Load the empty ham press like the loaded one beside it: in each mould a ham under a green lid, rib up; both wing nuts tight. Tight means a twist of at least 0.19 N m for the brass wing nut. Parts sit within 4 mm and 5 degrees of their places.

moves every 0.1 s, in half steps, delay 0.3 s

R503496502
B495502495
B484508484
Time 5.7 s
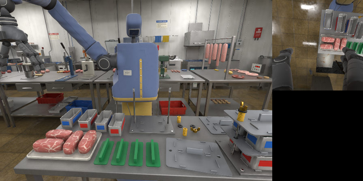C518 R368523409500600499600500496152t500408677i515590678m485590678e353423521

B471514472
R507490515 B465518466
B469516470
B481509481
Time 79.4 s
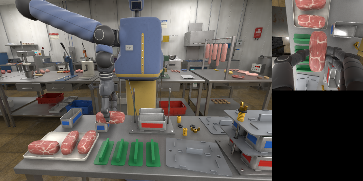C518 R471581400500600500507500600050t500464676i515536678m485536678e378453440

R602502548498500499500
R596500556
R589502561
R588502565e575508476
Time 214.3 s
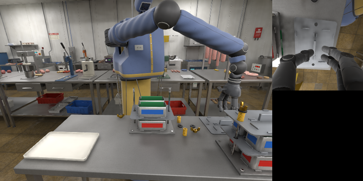C518 R638600436499600506501494600022t500477676i515522678m485522678e538469427

hold
hold
hold
hold
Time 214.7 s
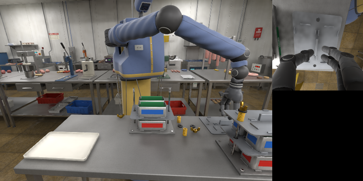C518 R640605435500600505502495600022t500477676i515522678m485522678e540474428

hold
hold
R497496500
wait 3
R493518500500502500500
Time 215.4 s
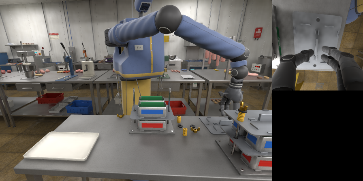C518 R640604435500600505502495600022t500477676i515522678m485522678e540474427

R488538496e500526497
R490544497500502500500e503528500
R497534500
R499520502
hold
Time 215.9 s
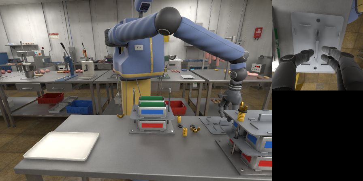C518 R638609434500600506503494600022t500477676i515522678m485522678e539476427

R499496502
hold
Rt500503500i500496500m500497500
Rm500496500
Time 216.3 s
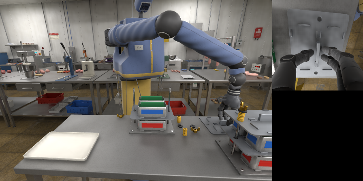C518 R638614434500600506503494600022t500477676i515522678m485522678e540479427

Rt500504500i500496500m500496500
Rt500504500i500496500m500496500
Ri500496500m500496500
Rt500504500i500496500m500496500
Ri500495500m500496500
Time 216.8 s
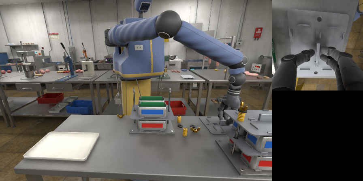C518 R638614434500600505503495600015t500480676i515518678m485518678e540479427

Rt500504500i500495500m500496500
Rt500502499i500497499m500498499
Rt500511495i500491496m500491496
Rt500519490i500485492m500485493
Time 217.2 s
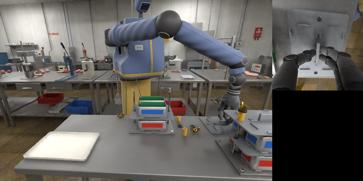C518 R638614434500600505503495600007t500484676i515514679m485514678e540479427

Rt500521489i500483492m500483492
Rt500521490i500483492
hold
hold
hold
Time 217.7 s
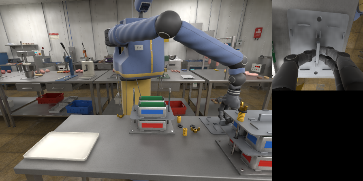C518 R638614434500600506503494600004t500486675i515513677m485513677e540479427

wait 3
R494468501
R488440503
R476410502
R465392504
R456382502500502500500e454426481
R452384504e449424482
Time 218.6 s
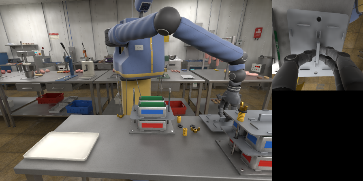C518 R637607434500600505503495600004t500486675i515513677m485513677e538476426

R450388503e445426484
R449390502e443432486
R442396504e438434486
R435400504e433440486
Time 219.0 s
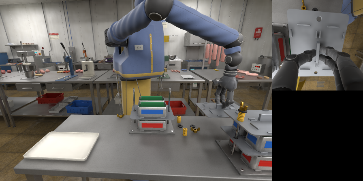C518 R627584435501600505504495600004t500486675i515513677m485513677e527460421

R426408505502502501500e426444485
R418414507e421446486
R411422506e413450486
R406430505e408450489
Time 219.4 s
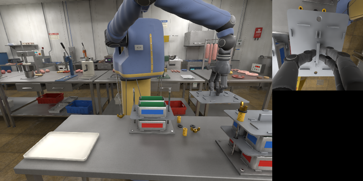C518 R615564435501600504504495600004t500486675i515513677m485513677e513446418

R401440506e408430504
R395450507e405432507
R392454508e397454501
R392462508502502501500e394474496
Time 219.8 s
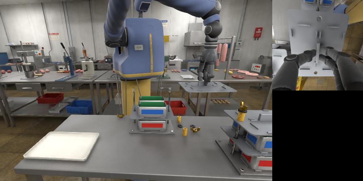C518 R596550436501600505505495600004t500486675i515513677m485513677e494434415

R391468506e392482498
R390472508e393486500
R390478508e392492502
R388486510e389498505
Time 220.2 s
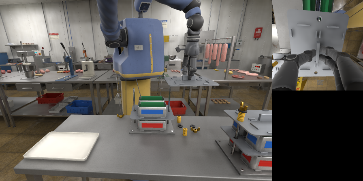C518 R573542437501600505506495600004t500486675i515513677m485513677e472423416

R388496510e391506506
R390506508500502503500e392512508
R396518506e399520505
R408528507e412528505
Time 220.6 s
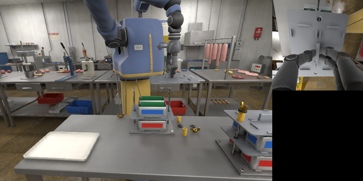C518 R546540438501600505506495600004t500486675i515513677m485513677e443421417

R435532507502500501500e439528502
R462530504e461526499
R485516504e484516498
Re493508500
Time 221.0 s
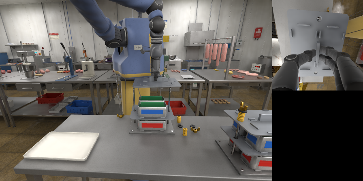C518 R527545439501600505507495600004t500486675i515513677m485513677e428425418

hold
hold
hold
hold
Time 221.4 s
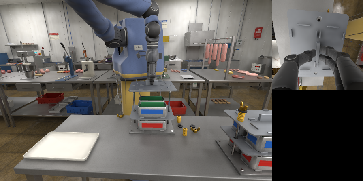C518 R524549439500600505507495600004t500486675i515513677m485513677e423428417

R503494502
hold
hold
hold
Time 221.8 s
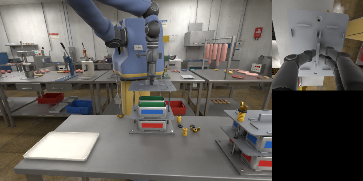C518 R524549439500600505507495600004t500486675i515513677m485513677e423428417

hold
R502494504
R503500502499502502500
R503504502500502503500
R503504502
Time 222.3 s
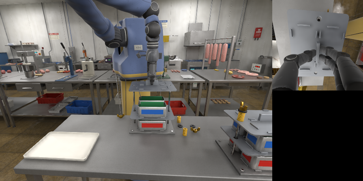C518 R524549439500600505507495600004t500486675i515513677m485513677e423428417

R502504501
R500504503
R500504503
R502502504
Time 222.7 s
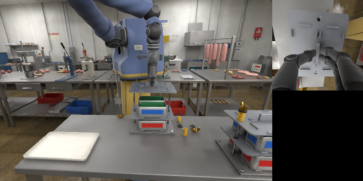C518 R525552439499600506508494600004t500486675i515513677m485513677e425429416

R503502502
hold
hold
hold
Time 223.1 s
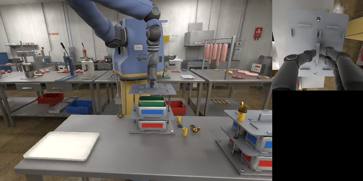C518 R524554439499600506508494600004t500486675i515513677m485513677e425431415

R499514504
R500536503
R500552503499500502500
R503552502e513536482
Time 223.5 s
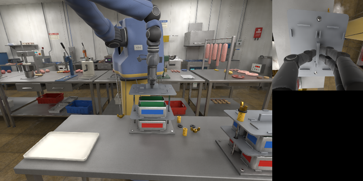C518 R525555439499600505508495600004t500486675i515513677m485513677e426431415

R502542504e507530488
R501526506e500522493
R499510504e495514496
Re493504500
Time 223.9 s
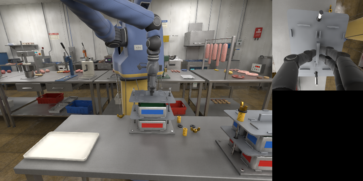C518 R525567439499600505508495600004t500486675i515513677m485513677e429438411

hold
hold
R502498504t500511496i500491497m500491497
R502496504t500499500i500499500m500499500
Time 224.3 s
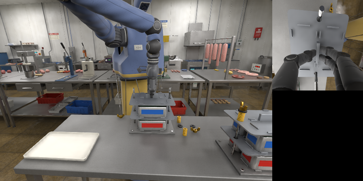C518 R524569439499600505508495600004t500486675i515513677m485513677e430441410

R500494503t500499500i500501500m500501500
R500492503t500498500i500503500m500503500
R500482503t500497499i500504499m500504499
R502474504t500494500i500507500m500506500
R502472504
R502474504t500496501m500504501
